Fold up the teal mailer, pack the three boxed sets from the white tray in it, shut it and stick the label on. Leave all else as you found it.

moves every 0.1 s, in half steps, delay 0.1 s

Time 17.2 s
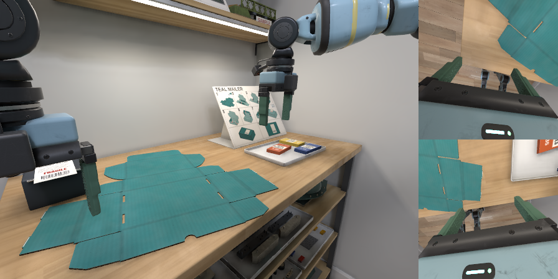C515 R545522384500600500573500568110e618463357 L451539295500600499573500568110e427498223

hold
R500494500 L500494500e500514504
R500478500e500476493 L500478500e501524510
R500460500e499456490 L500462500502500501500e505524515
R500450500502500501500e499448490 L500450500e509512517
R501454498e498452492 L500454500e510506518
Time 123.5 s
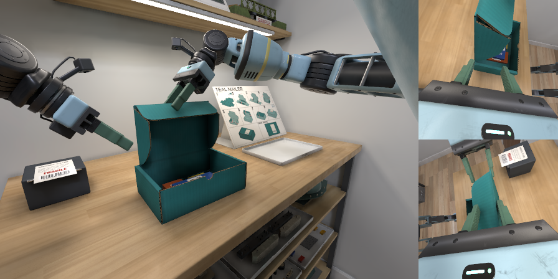C515 R475510372448570451438510578040e577491391 L456529349556570544561500421059e430506250

L533530480479500527505
L533534480479500527500
R497512505 L530540481481500524500
L519552488486500515500e504496512
L508558495493500508500
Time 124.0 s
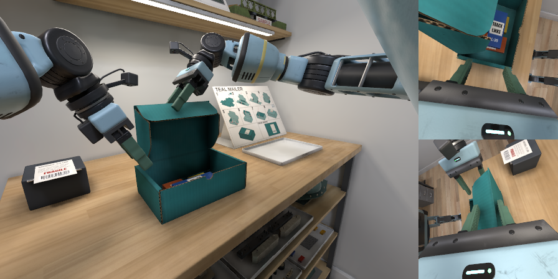C515 R476511372451569447439516578040e576492390 L465538344537588529562500421069e431501253

L503552499
L502538501
L499520502
hold
hold
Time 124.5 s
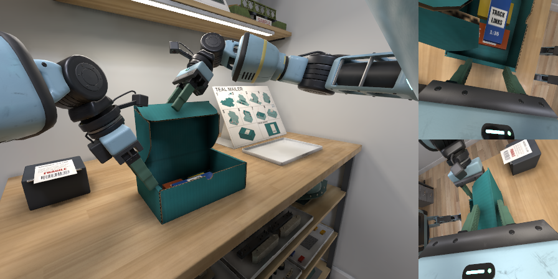C515 R476511372451569447439516578040e576492390 L466546343534590527562500421069e431504253

R509520489514500499500
R520530475528500500503
R527538467534502502500
R529542464535502504500
R528550465537500504500e534486506
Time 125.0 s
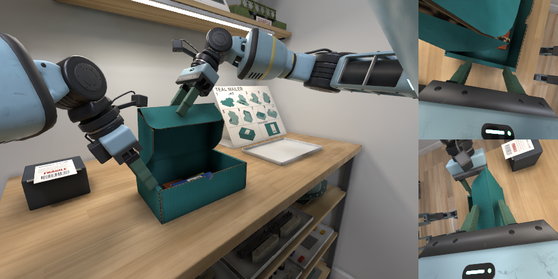C515 R480515365449577461440501580044e584490392 L466547343535590526562499421069e431504253

R525552470537500504500e524482503
R522554476536502503500e513488501
R518554481533504503503e507488500
R515556486531504502500
R511548490527504502500
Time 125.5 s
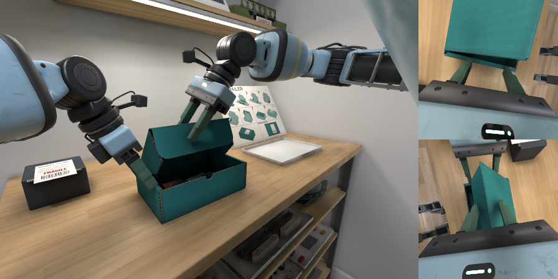C515 R487527356446583487442474577048e587486392 L466547343535590526562499421069e431504254

R507546492522504502500
R505542496521504503500
R503542499523502509500
R505540499520502510517
R513526494501502498500
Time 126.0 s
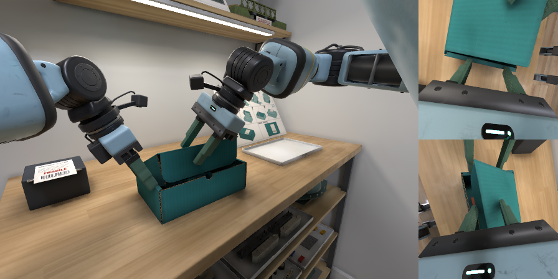C515 R489536354442581505446456572048e585487392 L466547343535590526562499421069e431504254

R522510487485500486500
R521512485483500485500
R516522484487500490500e500504500
R514528485491500492500e500506500 Le500500500
R510528487492500493500e498508499
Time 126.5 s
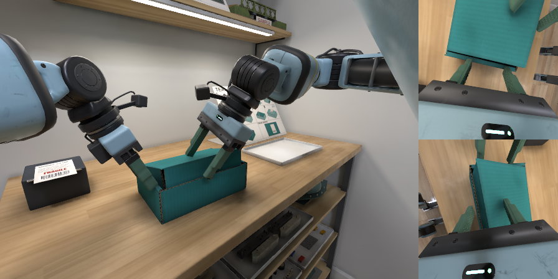C515 R493540350447585500444464575066e586489392 L466547343535590526562499421070e431505254

R504526493495500497500
R502528497497500498500
R500522500
R499514502
R499508502
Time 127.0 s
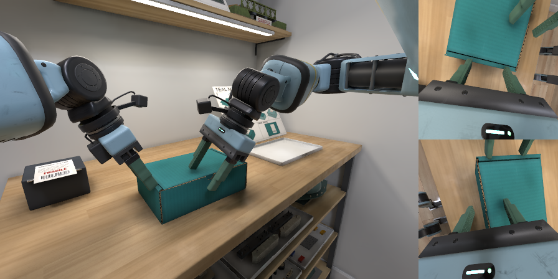C515 R495547348449586497443469576065e586492392 L466547343535590526562499421069e431503253

hold
hold
R501468510498500496496 L491482499509500512490
R504436524497502493481 L482452499518500520484
R511442551496502488500 L469446498525500524500
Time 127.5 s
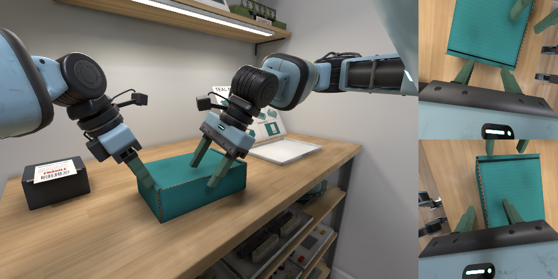C515 R495543350450587496442470576055e587491392 L465544343531590529561505421054e431502252

R521472573492502481484 L458470491528500524494
R524488592491502480500 L451486492528500524500
R525494594492502479483 L448492490528500524495
R526494593492504479500e516492500 L450492491526500523500e489498444
R524492592492504479483e507492500 L451492489526500523495
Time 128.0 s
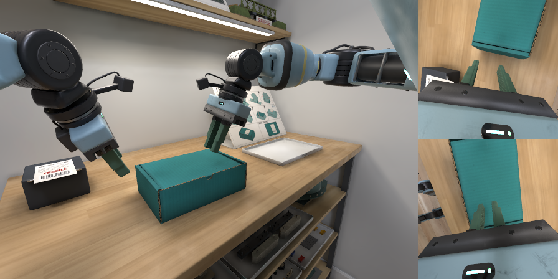C515 R502536373467594490440488579016e596486393 L452537340509584554556540428042e427499237

R524492592492504479500e498494499 L451494489528500524500
R524494584492502481500e491498499 L451498489528500524496
R516496551496502488500e491496499 L454500491526500523500
R506500517 L455502489526500523497
L456502492528500524500
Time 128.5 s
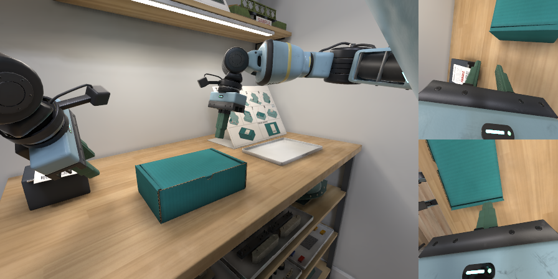C515 R507535390479596484441501581000e595485393 L439536338493568573544568441030e426503222

R498500499 L456504492528500524500
L459510494526500523500
L459514494526500523496
L462516494528500524500
L462516494528500524500
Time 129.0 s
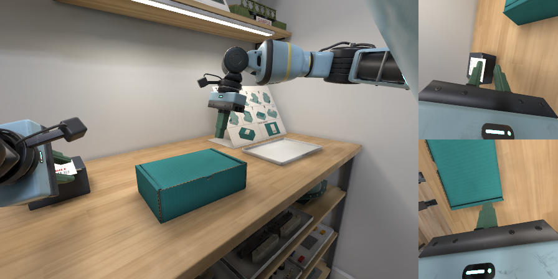C515 R507534390479597485441500581000e595485393 L429538336482547586528587459026e427509214

L464518495528500524500
L464518495528500524500
L464518495528500524500
L466516494524498522497
L480512495515498514500
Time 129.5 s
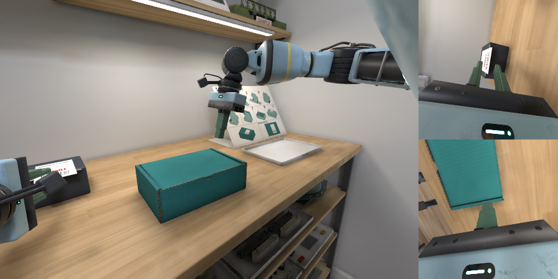C515 R507535390479597485441500581000e595485393 L419543335475519595508598482026e432523206

L492506498
hold
hold
hold
hold
L494508534
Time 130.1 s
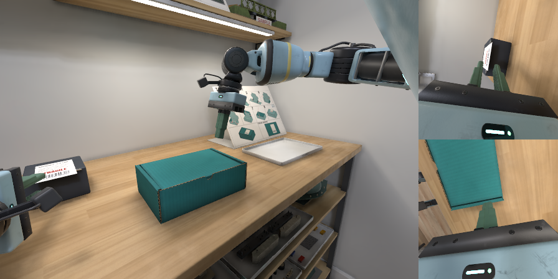C515 R507535390479597485441500581000e595485393 L417544334473514595504599486023e435530205

L487514565
L488512563
L490506540
L494500518
hold
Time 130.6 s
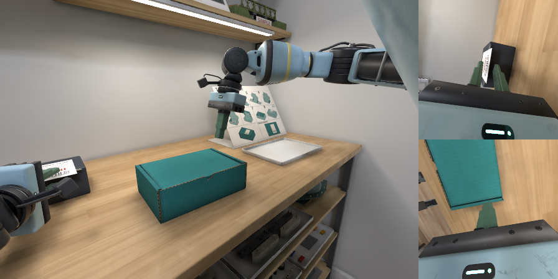C515 R507535390479597485441500581000e595485393 L415546346474514595504599487023e435533217

L500500500
L502500501500500500477
hold
L500500500
hold
L500500500
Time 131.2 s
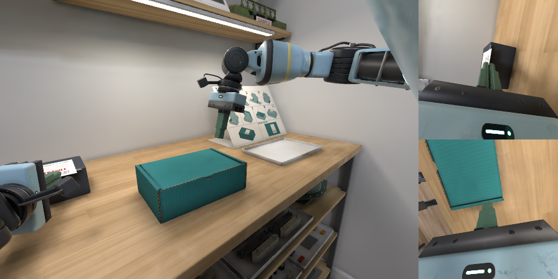C515 R507535390479597485441500581000e595485393 L415546346474514595504599487000e435532217

L500490496
L501474491
L504454486
L504438486e480444486
L504434489e480442486
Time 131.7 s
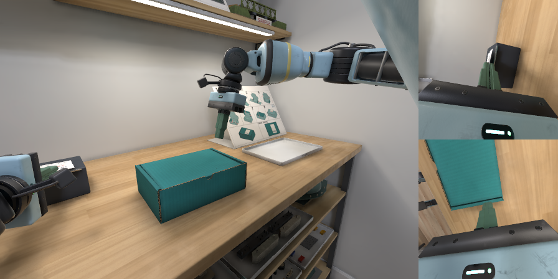C515 R507535390479597485441500581000e595485393 L415540345473514595504599487000e433529216

L503440490e484450488
L501466494
hold
hold
hold
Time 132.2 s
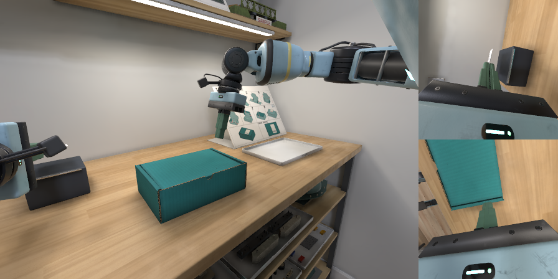C515 R507535390479597485441500581000e595485393 L415528343473514595504599486000e430518213

L543498510500502500500
L585496518
L603494522500502500500
L602494521500502500500
L600496520500504500500
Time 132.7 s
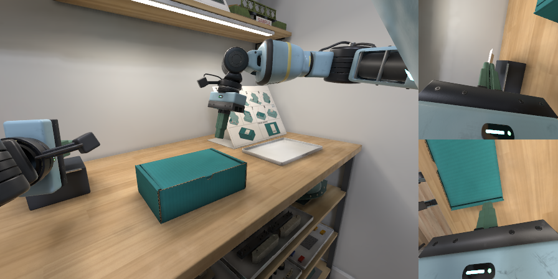C515 R507535390479597485441500581000e595485393 L430528346475514596504599486000e430522217

L600496520
L600496520500504500500
L602496521e515524560
L602494521500502500500e518524567
L599494522500502500500e523526570
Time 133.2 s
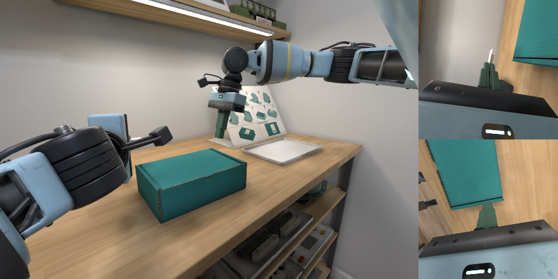C515 R507534390479597485441500581000e595485393 L460526352477514596503599486000e435530235

L600496520500504500500e530528571
L600496520e535526574
L600496520500502500500
L597500521500502500500
L581524516500502500500
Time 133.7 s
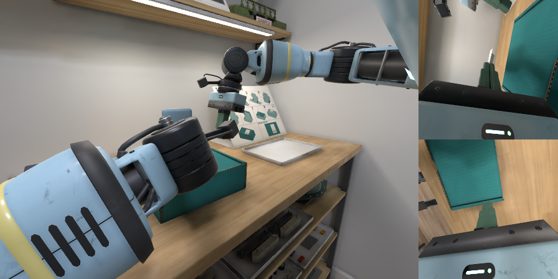C515 R507535390479597485441500581000e595485393 L484525357480514597503599486000e442536251

L560550508500502500500
L536564498e526536495
L517566491e514530480
L508556491
L505544491
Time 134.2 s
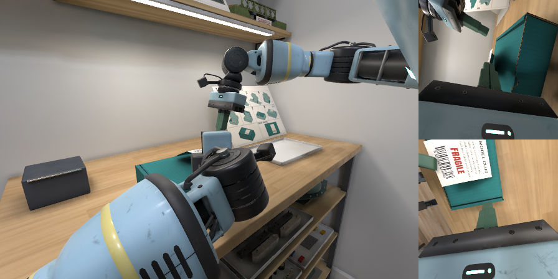C515 R507535390479597485441500581000e595485393 L498537358481514597503599486000e451545256

L503524495
hold
L500500500
hold
R495500497
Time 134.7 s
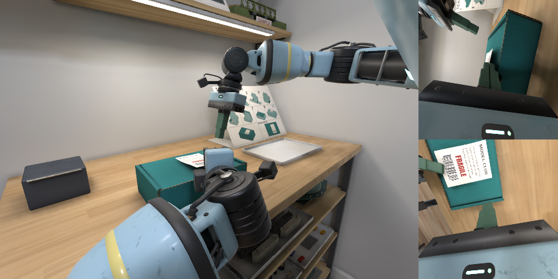C515 R507535390479597485441500581000e595485393 L499543357481514597503599486000e453549253

R469502477
R440504457
R423506445
R428512445
R446530458e443506487
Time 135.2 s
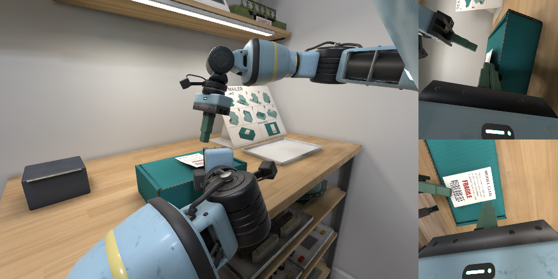C515 R494536380479597485441500581000e584485392 L499543357481514597503599486000e453549253

R466548475
R486550489
R498538496 L500500500500500500510
R500518500 L500498500500500500508
L500496500500500500509
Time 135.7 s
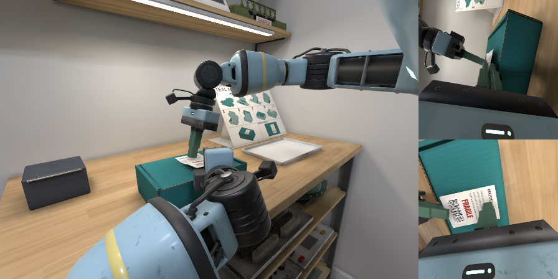C515 R487544376479597485441500581000e576489390 L499543357481514597503599486009e453548253

L500494500
L502494497
L514496480
L527500463498502499497
L530508457494506499500
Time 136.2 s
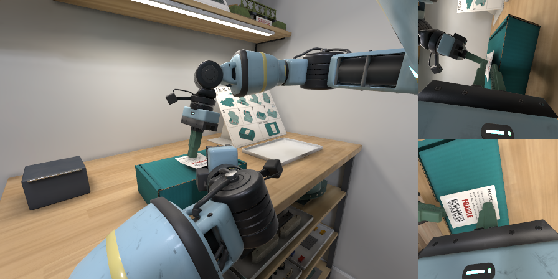C515 R487544376479597485441500581000e576489390 L502542354481514597503599486013e453549253

L526516464487512499495
L514524480478518498500e474476494
L504530493473520498495e463462499
L496528507479518497500
R499514502 L489522514487512499500
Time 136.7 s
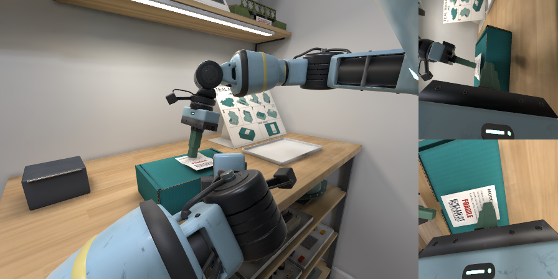C515 R487544376479597485441500581000e576489390 L506547347495530595501595470000e449546250

R492512509 L491512511
R489512514
R503512499 L499502502498500499500
R518514478
R528514465e522496506
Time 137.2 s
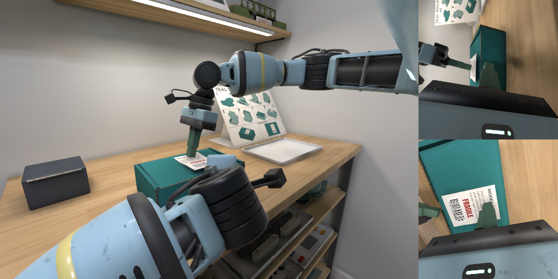C515 R487544376478597485441499581000e575489389 L505549349498534594501594466000e446543250

R531514460
R531514460
R532514458
R532514458
R532514458
